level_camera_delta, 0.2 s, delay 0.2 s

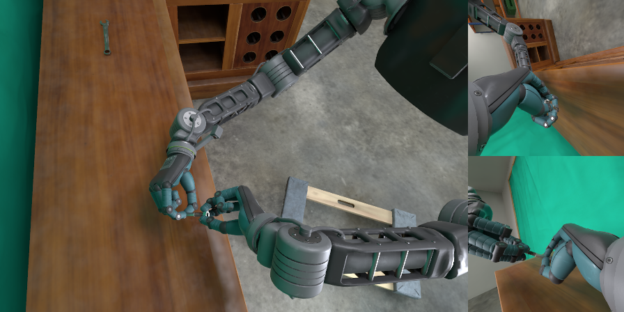R -29 574 184, 33 42 -85, -62 -58 -53, 0, tips 18 35 106, 20 50 107, 6 45 63, -10 43 56. L 17 541 186, -82 56 10, -31 -29 -91, 4, tips 16 -37 124, 24 -56 126, 6 -55 125, -10 -41 57. Base. Camera 1629, 11 85 51, 99 -13 0

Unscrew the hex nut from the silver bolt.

R500500500500500500500t503519490i505480481m500500500r500500500 L502500502586440491496t499494498i499503499m500502499r500499499 B500500500
